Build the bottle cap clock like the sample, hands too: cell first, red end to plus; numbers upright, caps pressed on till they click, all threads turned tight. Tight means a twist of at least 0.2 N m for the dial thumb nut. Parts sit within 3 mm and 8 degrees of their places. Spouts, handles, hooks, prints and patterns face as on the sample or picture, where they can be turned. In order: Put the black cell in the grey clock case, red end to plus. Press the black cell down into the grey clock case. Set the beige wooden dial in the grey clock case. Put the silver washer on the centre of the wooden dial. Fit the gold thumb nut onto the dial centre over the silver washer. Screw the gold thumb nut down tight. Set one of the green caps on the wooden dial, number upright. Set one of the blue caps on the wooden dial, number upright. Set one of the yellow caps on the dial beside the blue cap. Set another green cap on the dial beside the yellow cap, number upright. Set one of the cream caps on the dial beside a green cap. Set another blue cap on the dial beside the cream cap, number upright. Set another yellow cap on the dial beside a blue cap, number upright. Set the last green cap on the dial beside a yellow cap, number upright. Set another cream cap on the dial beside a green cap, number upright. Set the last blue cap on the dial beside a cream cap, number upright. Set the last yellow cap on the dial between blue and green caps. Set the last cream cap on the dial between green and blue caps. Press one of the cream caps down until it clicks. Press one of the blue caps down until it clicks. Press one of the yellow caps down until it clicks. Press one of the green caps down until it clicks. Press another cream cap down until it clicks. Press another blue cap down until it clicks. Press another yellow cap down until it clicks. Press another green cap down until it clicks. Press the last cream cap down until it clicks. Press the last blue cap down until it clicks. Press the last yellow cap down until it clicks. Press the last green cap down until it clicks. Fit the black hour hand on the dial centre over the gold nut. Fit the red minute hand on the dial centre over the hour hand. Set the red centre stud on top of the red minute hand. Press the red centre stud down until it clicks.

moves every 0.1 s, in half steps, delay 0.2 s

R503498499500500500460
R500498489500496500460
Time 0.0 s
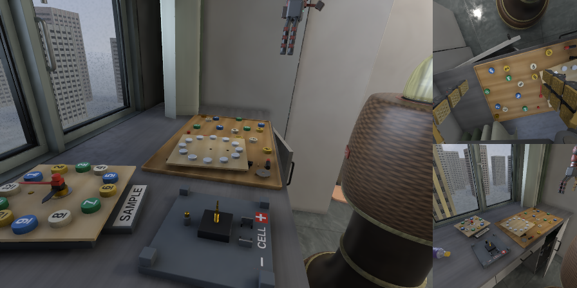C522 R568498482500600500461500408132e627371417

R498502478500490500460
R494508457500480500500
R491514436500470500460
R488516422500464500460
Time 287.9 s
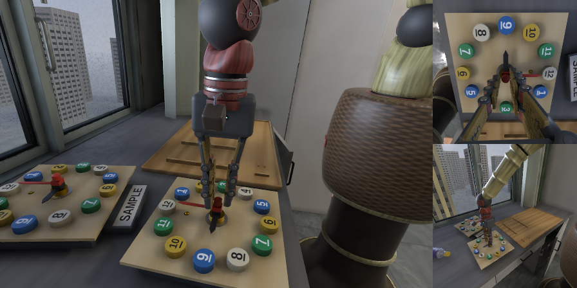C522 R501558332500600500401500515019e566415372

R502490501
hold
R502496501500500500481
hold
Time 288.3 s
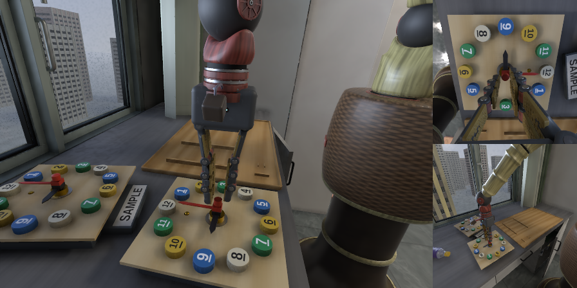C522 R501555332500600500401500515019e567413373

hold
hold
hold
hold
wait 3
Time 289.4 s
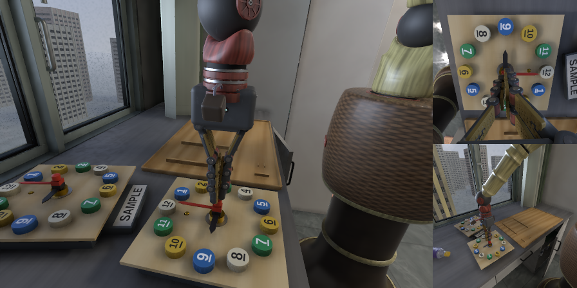C522 R501555332500600500401500515000e567413373

R509530506
R512540507
R512542507
hold
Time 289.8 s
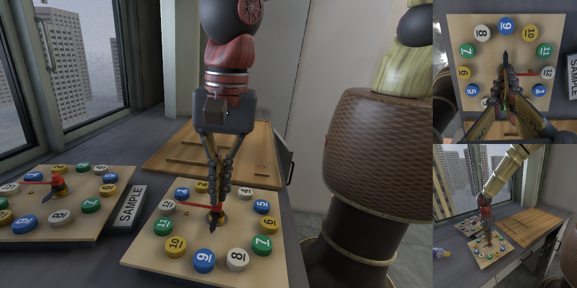C522 R502557332500600499401500515000e566414372

hold
R509522506
R507506503
R507490503
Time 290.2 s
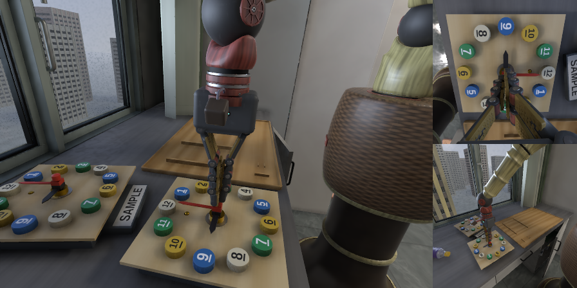C522 R502557332499600499401499515000e566415372

R507478503
R507464503
R506452502499500502540
R509434506500500500540
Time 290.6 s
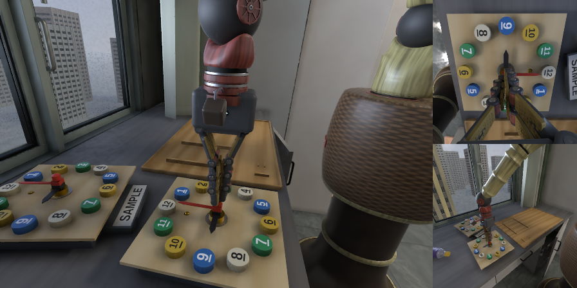C522 R502556332501600500401501515000e567413373

R514418508500500500540
R530408516500500500540
R552408527500500500540
R569420538501500498540
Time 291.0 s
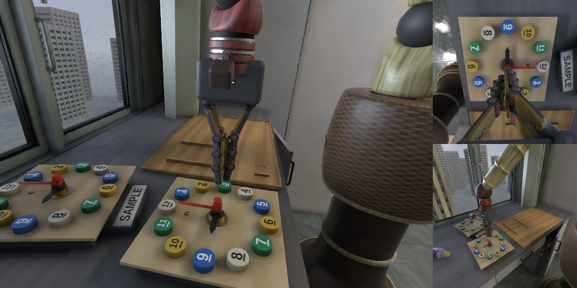C522 R503544333500600500401500515000e572405376

R579434545501500498540
R575452543501500498540
R565462537501500498538
R546474525
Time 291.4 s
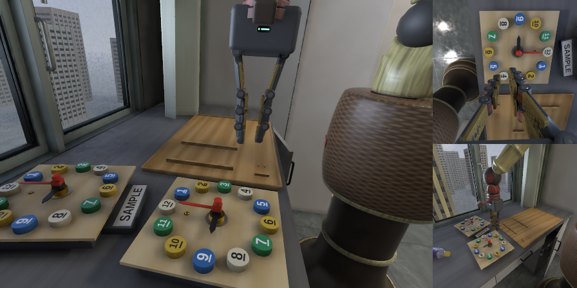C522 R516528340500600499401500515022e585391383

R530482516
R516490509
hold
hold
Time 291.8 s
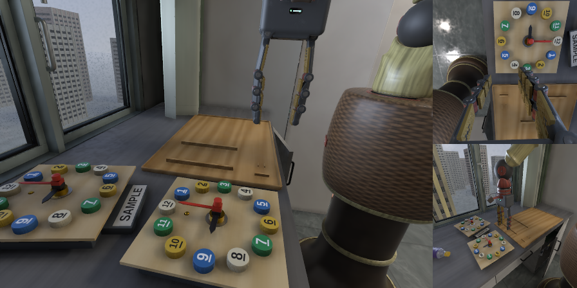C522 R525522345500600499401500515058e594384389

hold
hold
hold
hold
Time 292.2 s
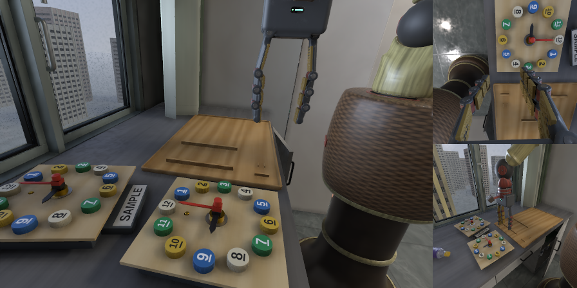C522 R526522346501600500401501515060e594384389

hold
hold
hold
hold
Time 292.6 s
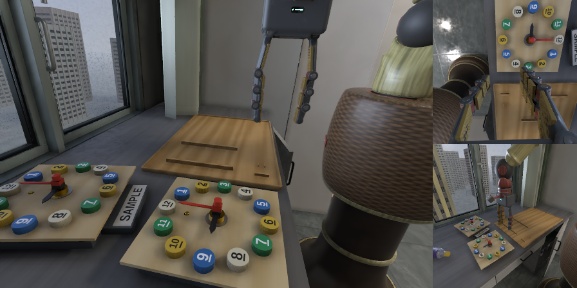C522 R526522346501600500401501515060e594384389

hold
hold
hold
hold
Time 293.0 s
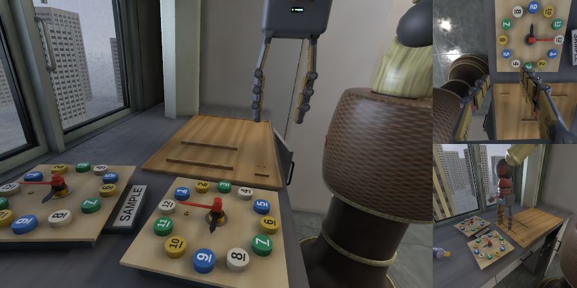C522 R526522346501600500401501515060e594384389

done
